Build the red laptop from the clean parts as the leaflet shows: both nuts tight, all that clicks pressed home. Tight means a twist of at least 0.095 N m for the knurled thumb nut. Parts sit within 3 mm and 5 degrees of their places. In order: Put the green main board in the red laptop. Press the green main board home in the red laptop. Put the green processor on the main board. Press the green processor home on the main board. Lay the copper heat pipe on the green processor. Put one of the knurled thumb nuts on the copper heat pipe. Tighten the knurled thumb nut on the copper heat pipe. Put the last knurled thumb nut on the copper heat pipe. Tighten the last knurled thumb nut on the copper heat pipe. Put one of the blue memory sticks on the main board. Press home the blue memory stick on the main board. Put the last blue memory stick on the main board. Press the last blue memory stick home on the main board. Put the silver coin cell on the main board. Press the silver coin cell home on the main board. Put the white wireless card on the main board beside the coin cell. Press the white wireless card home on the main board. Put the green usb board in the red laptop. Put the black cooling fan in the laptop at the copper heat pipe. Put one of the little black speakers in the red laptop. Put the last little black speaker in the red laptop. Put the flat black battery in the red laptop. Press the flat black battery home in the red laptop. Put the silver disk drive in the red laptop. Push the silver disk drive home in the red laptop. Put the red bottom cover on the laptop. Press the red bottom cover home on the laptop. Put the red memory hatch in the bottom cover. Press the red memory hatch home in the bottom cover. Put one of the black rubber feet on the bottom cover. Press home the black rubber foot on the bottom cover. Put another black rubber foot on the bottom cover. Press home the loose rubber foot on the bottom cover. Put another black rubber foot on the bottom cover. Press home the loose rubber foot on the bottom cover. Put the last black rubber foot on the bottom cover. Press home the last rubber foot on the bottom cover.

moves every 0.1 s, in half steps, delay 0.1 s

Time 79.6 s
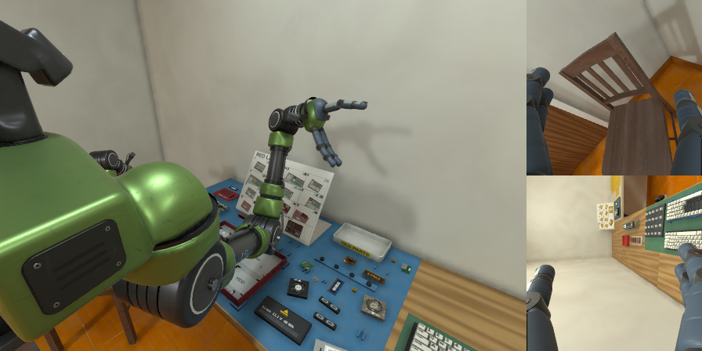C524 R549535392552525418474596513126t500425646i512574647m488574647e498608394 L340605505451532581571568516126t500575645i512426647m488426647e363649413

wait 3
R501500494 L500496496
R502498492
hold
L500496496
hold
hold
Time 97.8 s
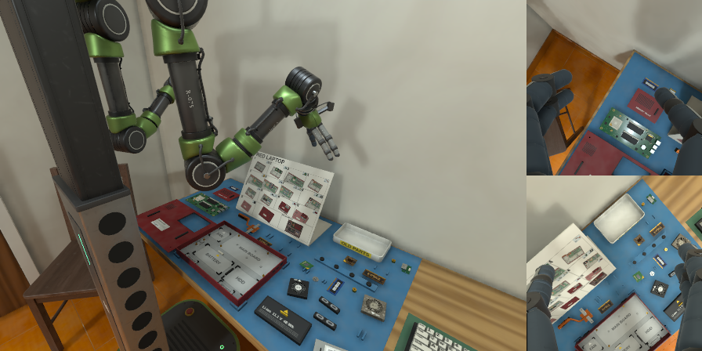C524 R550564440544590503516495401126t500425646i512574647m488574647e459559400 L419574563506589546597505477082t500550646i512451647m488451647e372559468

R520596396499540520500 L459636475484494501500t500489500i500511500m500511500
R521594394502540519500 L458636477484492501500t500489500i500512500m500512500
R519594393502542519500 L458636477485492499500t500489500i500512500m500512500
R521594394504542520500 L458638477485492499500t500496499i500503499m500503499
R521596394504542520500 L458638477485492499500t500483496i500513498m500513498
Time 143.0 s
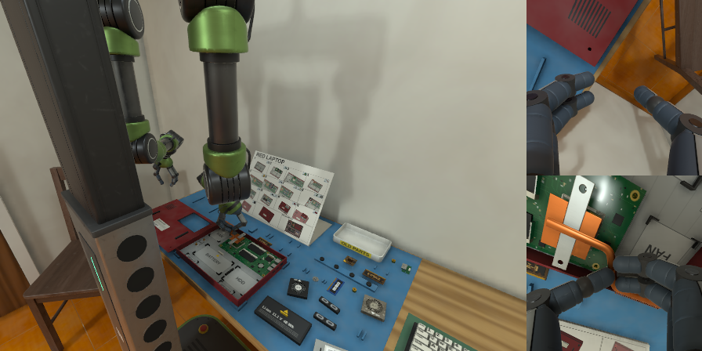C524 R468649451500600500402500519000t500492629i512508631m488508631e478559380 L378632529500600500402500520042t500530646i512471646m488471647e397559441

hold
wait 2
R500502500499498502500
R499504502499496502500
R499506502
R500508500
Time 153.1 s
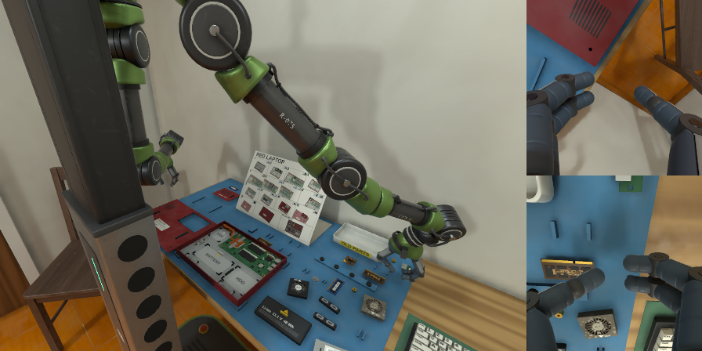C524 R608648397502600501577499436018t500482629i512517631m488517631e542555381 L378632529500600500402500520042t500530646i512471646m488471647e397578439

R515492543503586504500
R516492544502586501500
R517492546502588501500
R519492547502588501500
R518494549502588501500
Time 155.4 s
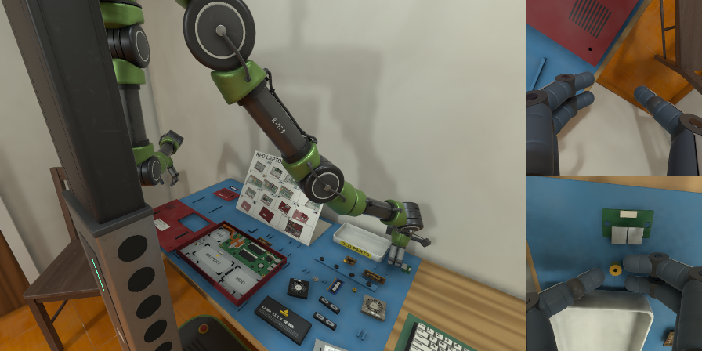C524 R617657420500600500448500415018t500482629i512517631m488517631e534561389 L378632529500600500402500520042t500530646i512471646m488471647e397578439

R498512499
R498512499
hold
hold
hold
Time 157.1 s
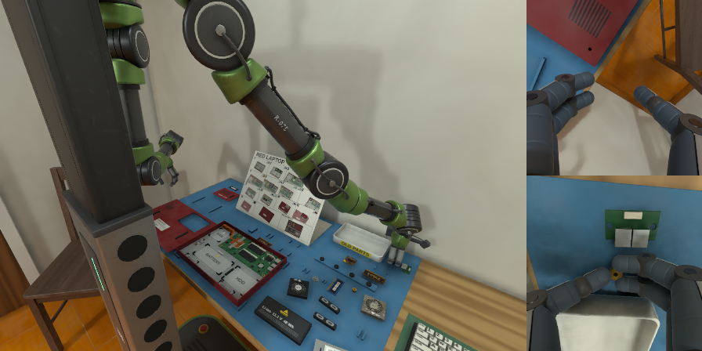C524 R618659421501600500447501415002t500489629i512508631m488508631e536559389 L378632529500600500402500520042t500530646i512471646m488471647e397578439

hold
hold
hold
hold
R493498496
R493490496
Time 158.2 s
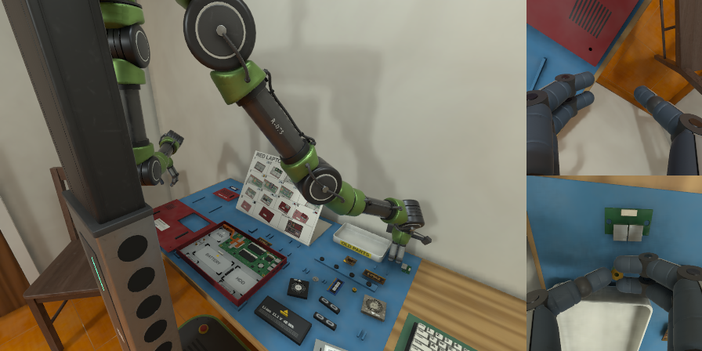C524 R618652421500600500450500414002t500489630i512508631m488509631e530563388 L378632529500600500402500520042t500530646i512471646m488471647e397578439

R477392502500484500500
R452402507499482502500
R425420512499480502500
R400448518499478502500
R386472519500478500500
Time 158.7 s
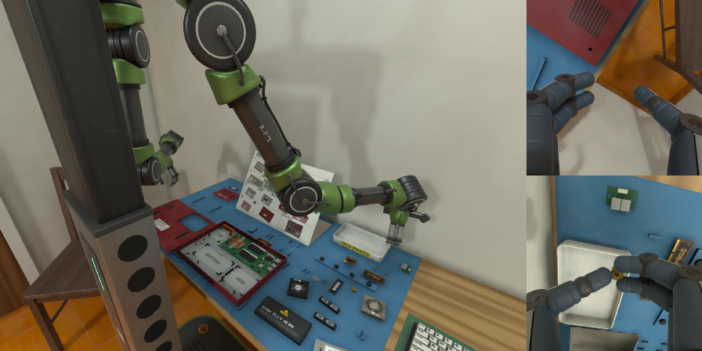C524 R605633423500600500463500407002t500489630i512508631m488509631e517570386 L378632529500600500402500520042t500530646i512471646m488471647e397578439

R378488522502478501500
R376496521502478501500
R376498521501476503500
R376500521499476502500
R378500522499476502500
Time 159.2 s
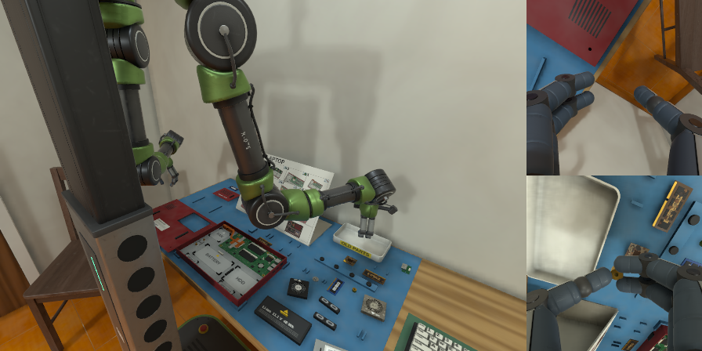C524 R580632428500600500478500402002t500489630i512508631m488509631e497577382 L378632529500600500402500520042t500530646i512471646m488471647e397578439

R378500522500476500500
R378500522502474501500
R376500521502474501500
R376498521499474502500
R378498522499476502500
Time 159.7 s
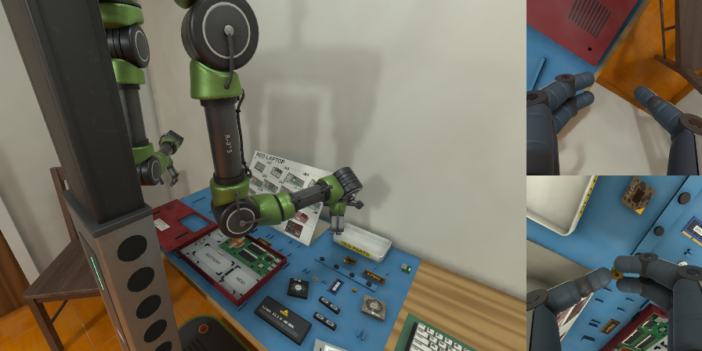C524 R555632432500600500496500400002t500489630i512508631m488509631e479579376 L378632529500600500402500520042t500530646i512471646m488471647e397578439

R378498522500476500500
R378500520502476501500
R378500520502476501500
R377500519501474503500
R377500519501474503500
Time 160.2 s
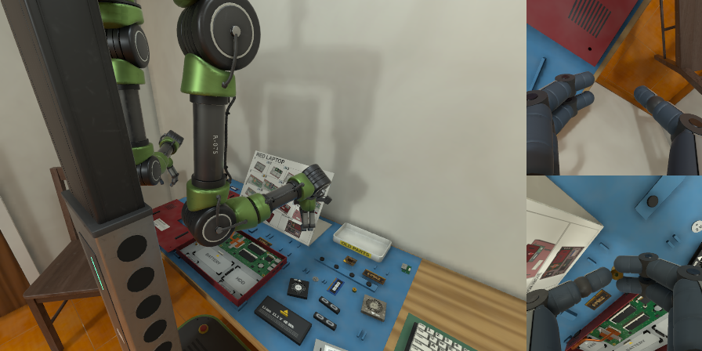C524 R530632437500600500513500401002t500489630i512508631m488509631e467577366 L378632529500600500402500520042t500530646i512471646m488471647e397578439

R378500520502476501500
R378498520502476501500
R378498520500478500500
R378500520500478500500
R378500520502478501500
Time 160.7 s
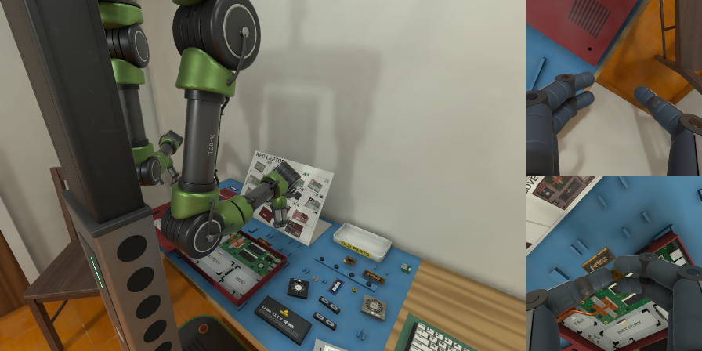C524 R508632441501600500528499404002t500489630i512508631m488509631e464574353 L378632529500600500402500520042t500530646i512471646m488471647e397578439

R378502520501478503500
R380508521501478503500
R389526521501480503500
R403550517501480503500
R432574511502484501500
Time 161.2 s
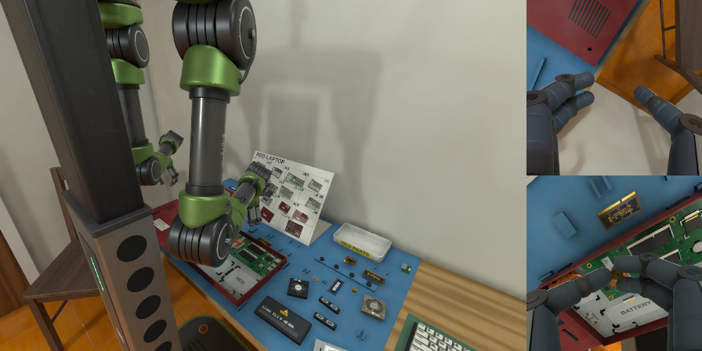C524 R485636446500600500542500409002t500489630i512508631m488509631e473573346 L378632529500600500402500520042t500530646i512471646m488471647e397578439

R462584506502486501500
R484572501
R494552499
R498528499
hold
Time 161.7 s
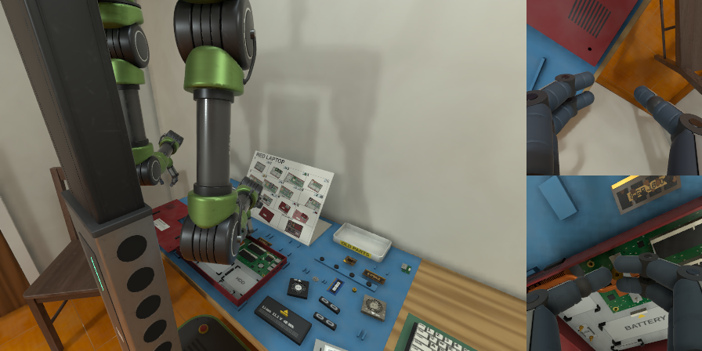C524 R480649447500600500548500412002t500489630i512508631m488509631e475574348 L378632529500600500402500520042t500530646i512471646m488471647e397578439

R499504497
hold
hold
R501502498
R502504496
R502508496
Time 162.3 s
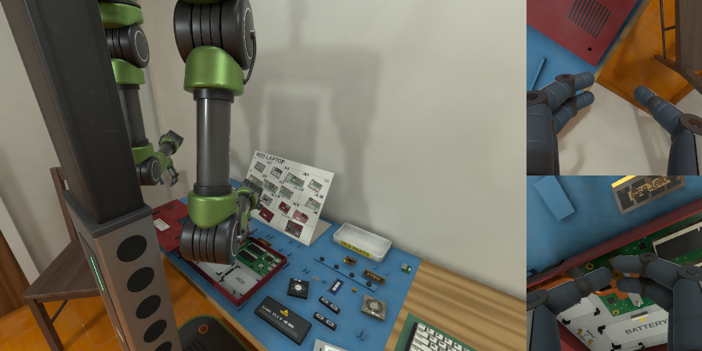C524 R480650446500600500548500412002t500489630i512508631m488509631e475574348 L378632529500600500402500520042t500530646i512471646m488471647e397578439

R501508498
R501508498
R500508500
R499510497
R498510499
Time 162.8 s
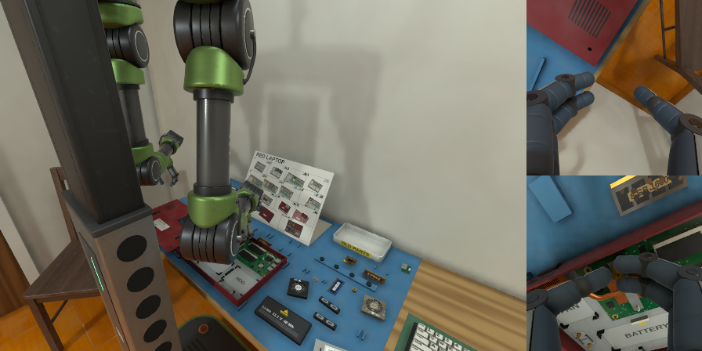C524 R480652446500600500548500412002t500489630i512508631m488509631e475574348 L378632529500600500402500520042t500530646i512471646m488471647e397578439

hold
R499504497t500502498m500499500
R499502497
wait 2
Rt500501500m500499500
Rt500500501i500500501m500500501
Rt500498500i500502500m500502500
Rt500497500i500503500m500503500
Rt500496500i500505500m500505500
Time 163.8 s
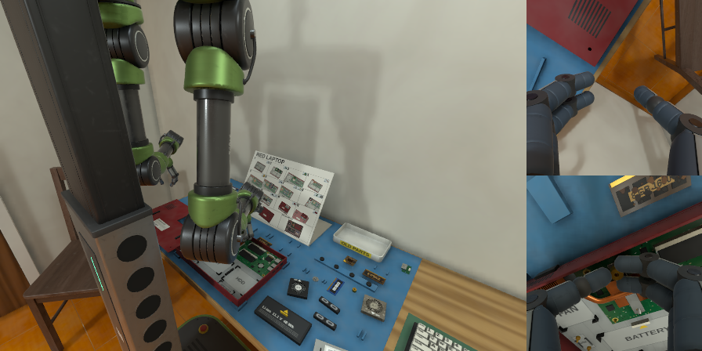C524 R480653446500600500548500412005t500488629i512510631m488510631e475574348 L378632529500600500402500520042t500530646i512471646m488471647e397578439

Rt500495500i500507500m500506500
Ri500505500
Rt500498500
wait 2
R500496500
R500492500
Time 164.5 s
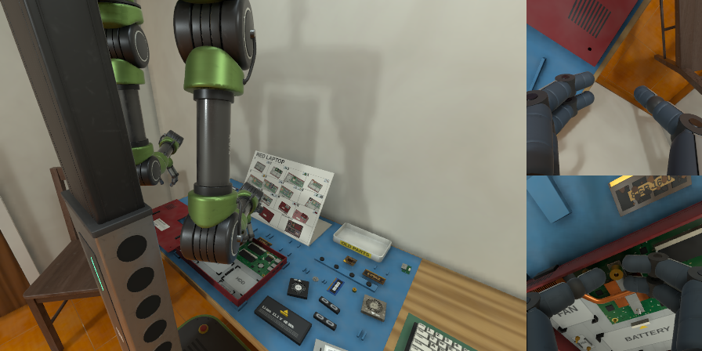C524 R480653446500600500548500412016t500483629i512516631m488516631e475574348 L378632529500600500402500520042t500530646i512471646m488471647e397578439

R500484500
R501474498
R499472497
hold
hold
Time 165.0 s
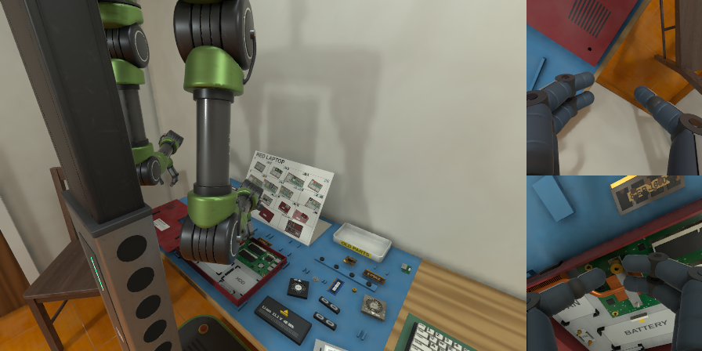C524 R480649446500600500548501412016t500483629i512516631m488516631e475574347 L378632529500600500402500520042t500530646i512471646m488471647e397578439

hold
hold
R500498500498490499500
R500496500498476499500
R500494500496454498500
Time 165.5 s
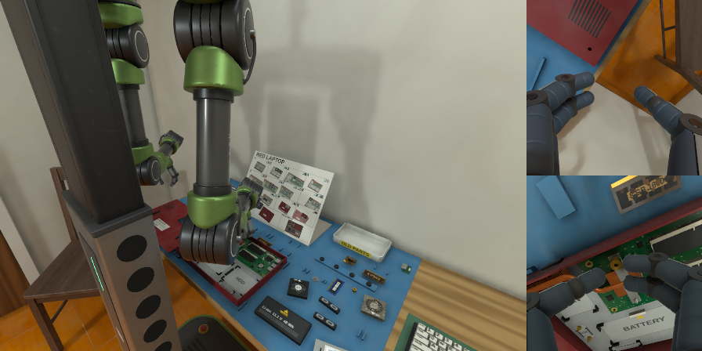C524 R480648446500600500552500414016t500483629i512516631m488516631e475574348 L378632529500600500402500520042t500530646i512471646m488471647e397578439

R500494500496434498500
R500492500496410496500
R500490500496390494500
R498488499496376494500
R498488499496370494500
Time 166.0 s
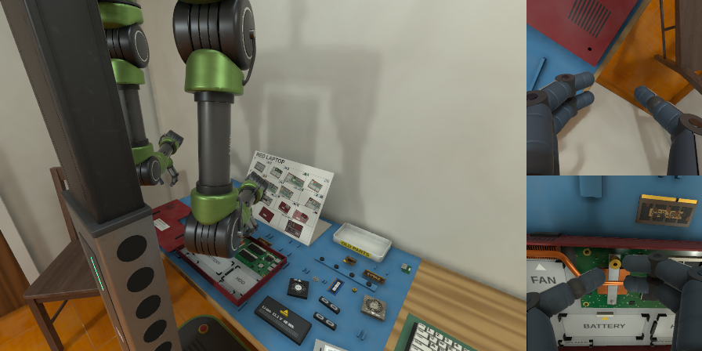C524 R480647446505600498592495461016t500483629i512516631m488516631e476576357 L378632529500600500402500520042t500530646i512471646m488471647e397578439

R498488499497368492500
R498488499500368491500
R496492496506370487500
R495496493513372487500
R495498491520372483500
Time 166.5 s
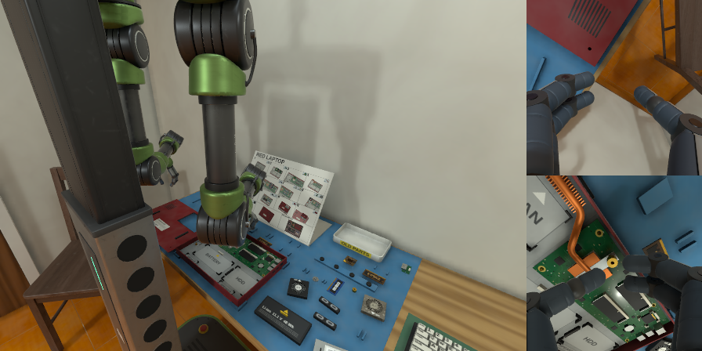C524 R480645446511599509586486550016t500483629i512516631m488516631e478578365 L378632529500600500402500520042t500530646i512471646m488471647e397578439

R497500487522372482500
R499500488521372484500
R502498487518372486500
R503494490512370488500
R504492491505370489500
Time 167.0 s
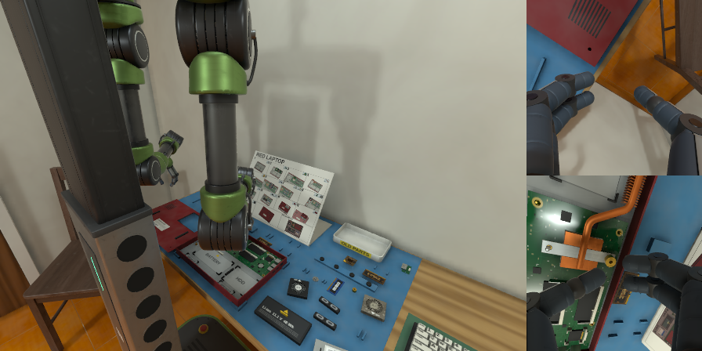C524 R480645445501595532504468595016t500483629i512516631m488516631e480577359 L378632529500600500402500520042t500530646i512471646m488471647e397578439

R502488492495368491500
R501486494488368492500
R499486493487370494500
R499490493490370497500
R500494491495368502500
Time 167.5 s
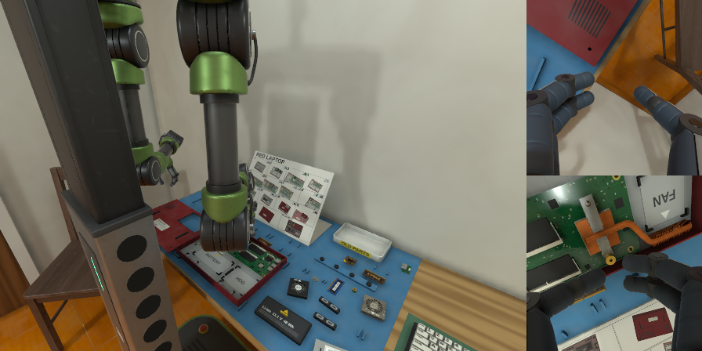C524 R480643444482596519431474567016t500483629i512516631m488516631e480577359 L378632529500600500402500520042t500530646i512471646m488471647e397578439

R500498491498368504500
R501500489502368505500
R500502491501368507500
R500504491501368507500
R499506493498368508500
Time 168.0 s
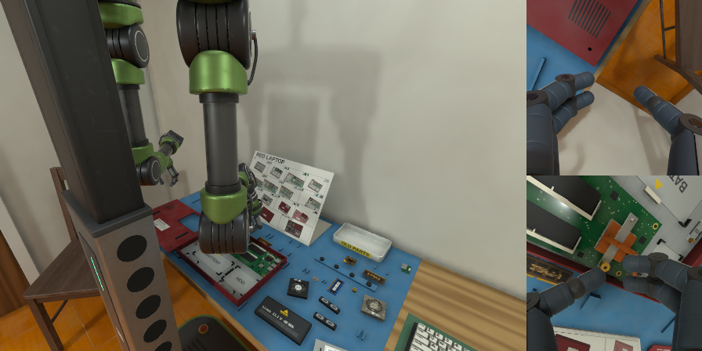C524 R479643442470595495406470485016t500483629i512516631m488516631e480576356 L378632529500600500402500520042t500530646i512471646m488471647e397578439

R500508496498370508500
R499508497496370507500
R500508500496378504500
R500508500496388504500
R499506502496416503500
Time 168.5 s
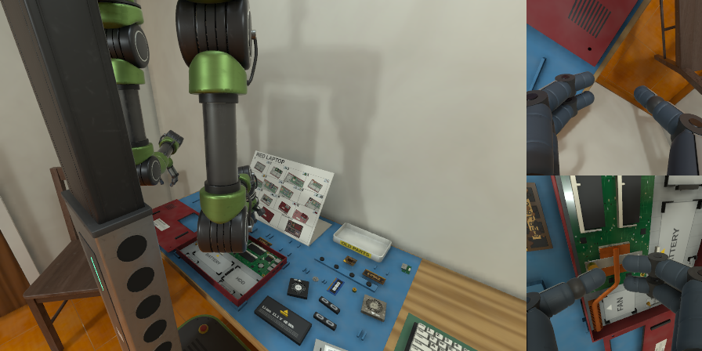C524 R479644441482593469453464420016t500483629i512516631m488516631e480577358 L378632529500600500402500520042t500530646i512471646m488471647e397578439

R500506500499444502500
R500502500499468502500
R499502497499480502500
R499500497499484502500
R499502497500486500500
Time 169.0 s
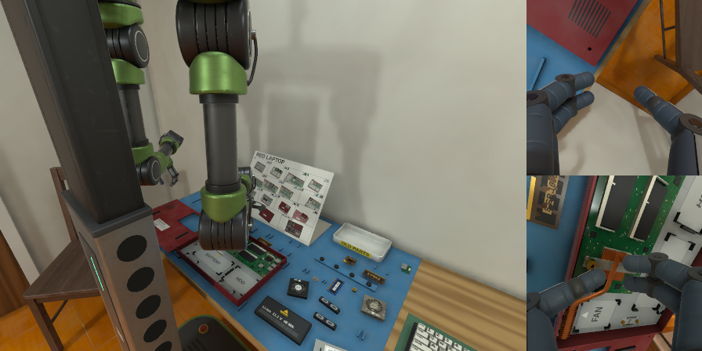C524 R479645441491593464478462410016t500483629i512516631m488516631e480577360 L378632529500600500402500520042t500530646i512471646m488471647e397578439

hold
hold
hold
hold
R499512497
R499524497
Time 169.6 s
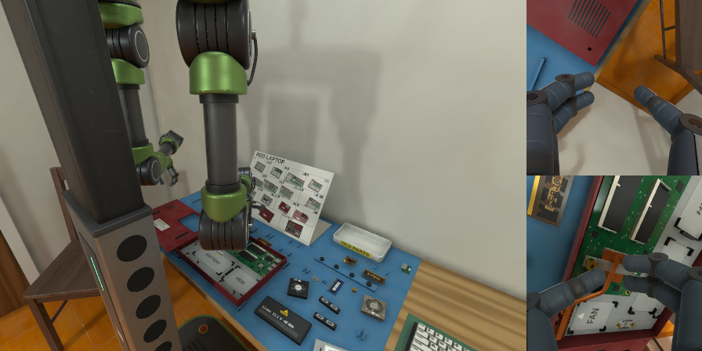C524 R479645441492593463481463409016t500483629i512516631m488516631e480577360 L378632529500600500402500520042t500530646i512471646m488471647e397578439

R499532497
R498530499500508500500
R493522501500548500500
R487512503500596500500
R484510505498632499500t500497503
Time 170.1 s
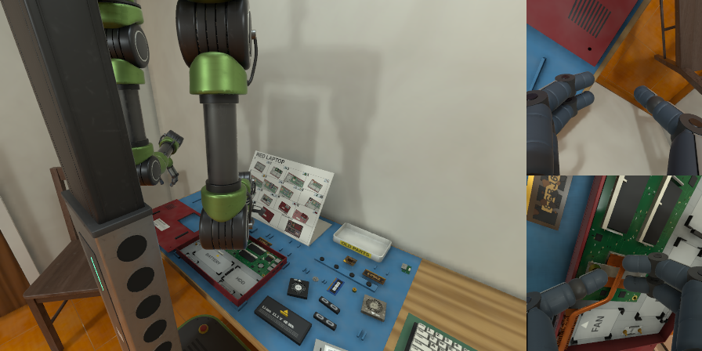C524 R478650442485593466463463415013t500486626i512516631m488516631e480577361 L378632529500600500402500520042t500530646i512471646m488471647e397578439

R483508507498650499500t500495504
R485508513498656499500t500494505
R490508515500658500500
R494508517500658500500t500493506
R497508519498658499500t500492506
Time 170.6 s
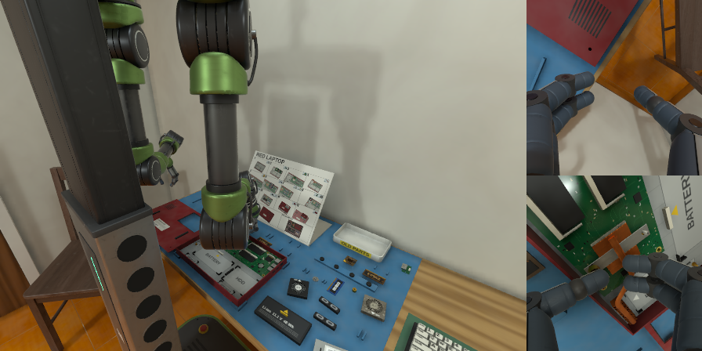C524 R476650445463593493409462482013t500486627i512516631m488516631e480577360 L378632529500600500402500520042t500530646i512471646m488471647e397578439

R502508519497658501500
R507510517497658501500t500491507
R513510515499658502500
R514510512499660502500t500491507
R517512506499660502500
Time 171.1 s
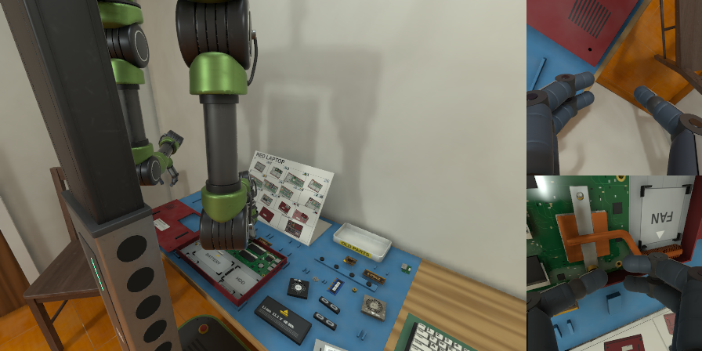C524 R477650450477592531443462573014t500485628i512516631m488516631e480577361 L378632529500600500402500520042t500530646i512471646m488471647e397578439

R519512503499658502500t500490507
R521512499499658502500
R521512495499658502500t500489507
R519512489499658502500
R516514486499660502500t500489507
